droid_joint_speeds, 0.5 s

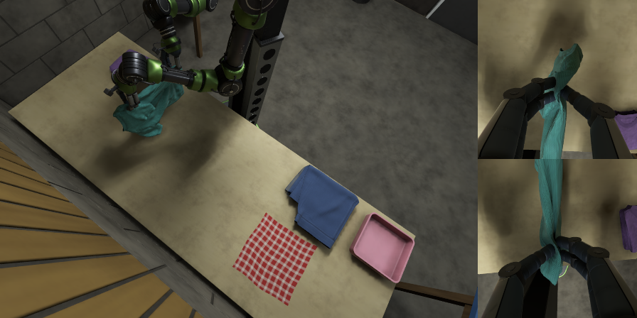R joints -34 -16 136 37 -96 105, 311 5 275, 24 11 -96, 42 -91 0, 1, tips 0 -11 145, 12 6 147, -12 8 147. L joints -12 3 117 23 -84 126, 529 107 274, 24 11 -96, 43 -90 0, 2, tips 0 11 145, 12 -9 147, -12 -7 146. Torso joints 762. Base. Camera 436 755 1113, -23 -28 -93, -89 45 8

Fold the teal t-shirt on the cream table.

[0.22, -0.01, -0.14, 0.08, -0.08, -0.20, 1.00, 0.000, 0.000, 0.000, 0.000, 0.000, 0.000, 0.000, 0.000, 0.000, -0.08, 0.07, -0.24, 0.01, 0.13, 0.05, 1.00, 0.000, 0.000, 0.000, 0.000, 0.000, 0.000, 0.000, 0.000, 0.000, 0.000, 0.000, 0.000, 0.000]
